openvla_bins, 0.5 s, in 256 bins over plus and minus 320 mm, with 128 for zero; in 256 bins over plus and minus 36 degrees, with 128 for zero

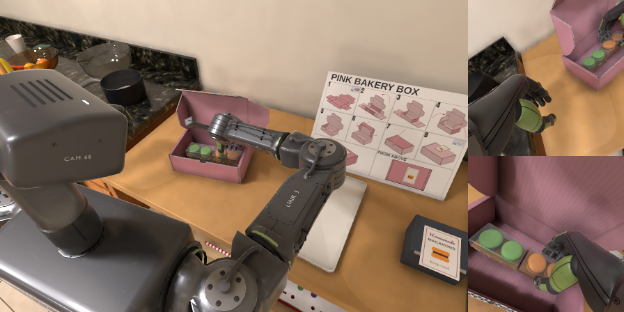R -31 -14 969, -8 69 72, 30 -67 68, 45, tips 15 15 124, 21 75 126, 4 75 125, -13 75 121, -28 90 109. L -361 -73 934, 24 76 60, -53 62 -58, 23, tips 15 -27 124, 21 -66 125, 4 -66 125, -13 -67 121, -28 -69 109. Base. Camera 714, -7 -72 -69

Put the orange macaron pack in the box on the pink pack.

128 128 128 128 128 128 133 128 123 128 128 131 128 128 130 128 128 130 128 128 129 127 128 128 128 128 128 128 63 128 128 128 128 128 128 128 128 128 128 128 128 128 128 128 128 128 128
